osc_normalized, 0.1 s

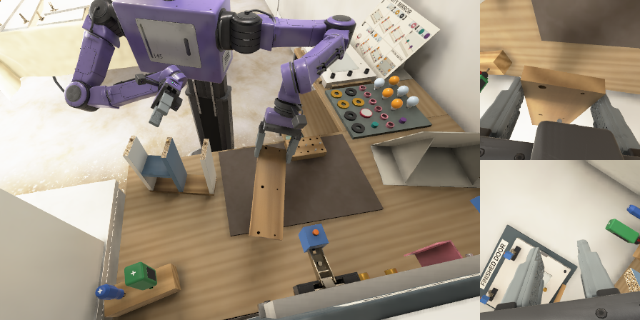R 410 79 350, 95 25 17, 30 -59 -75, 40. L 414 404 276, 48 -10 -87, -13 97 -18, 79. Base. Camera 794 414 799, -54 -15 -83, -24 97 -2

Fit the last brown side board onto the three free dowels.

[0.015, 0.040, 0.080, 0.126, 0.140, 0.024, 0.14, 0.023, -0.056, 0.068, -0.015, -0.019, -0.161, -0.47, 0.000, 0.000, 0.000]
